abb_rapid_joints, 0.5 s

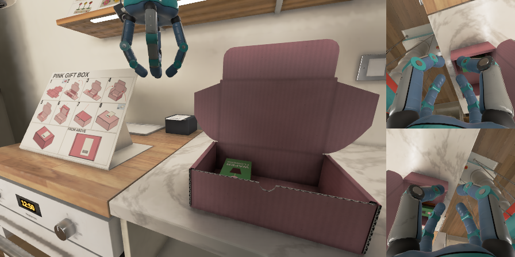R joints 95 55 -61 105 -72 103 98, 415 -172 238, -1 0 -100, -90 43 1, 29, tips 0 -22 123, 21 0 123, 0 21 123, -21 0 123. L joints 92 63 -59 110 -71 102 102, 402 213 236, 0 -1 -100, 85 53 -1, 30, tips 0 22 123, 21 0 123, 0 -21 123, -21 0 123. Torso joints 433. Base. Head 24 14. Camera 161 38 206, 89 40 -24, 41 -91 0
T_ROB_R: MoveAbsJ [94.7,55.4,-60.8,104.8,-72.2,102.9,98.2], vmax, fine, tool0;
T_ROB_R: g_MoveTo 29.4;
T_ROB_R: Set_thumb [0.0,-21.7,123.2];
T_ROB_R: Set_index [21.3,0.0,122.9];
T_ROB_R: Set_middle [0.0,21.1,122.8];
T_ROB_R: Set_ring [-21.2,0.0,122.9];
T_ROB_L: MoveAbsJ [91.8,63.4,-58.9,110.3,-70.9,102.4,102.1], vmax, fine, tool0;
T_ROB_L: g_MoveTo 29.6;
T_ROB_L: Set_thumb [0.0,21.8,123.1];
T_ROB_L: Set_index [21.1,0.0,122.7];
T_ROB_L: Set_middle [0.0,-21.3,122.9];
T_ROB_L: Set_ring [-21.4,0.0,122.7];
Set_torso [432.8];
Set_base [0.0,0.0,0.0];
Set_head [24.1,13.9];

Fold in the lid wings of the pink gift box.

T_ROB_R: MoveAbsJ [95.7,55.1,-58.3,104.6,-71.7,105.2,99.1], vmax, fine, tool0;
T_ROB_R: g_MoveTo 29.8;
T_ROB_R: Set_thumb [0.0,-21.9,122.7];
T_ROB_R: Set_index [21.6,0.0,123.0];
T_ROB_R: Set_middle [0.0,21.4,122.9];
T_ROB_R: Set_ring [-21.4,0.0,123.0];
T_ROB_L: MoveAbsJ [91.8,63.2,-55.2,110.5,-70.3,105.3,103.5], vmax, fine, tool0;
T_ROB_L: g_MoveTo 30.3;
T_ROB_L: Set_thumb [0.0,21.9,122.9];
T_ROB_L: Set_index [22.0,0.0,122.5];
T_ROB_L: Set_middle [0.0,-22.1,122.7];
T_ROB_L: Set_ring [-21.7,0.0,122.8];
Set_torso [385.3];
Set_head [23.9,13.9];
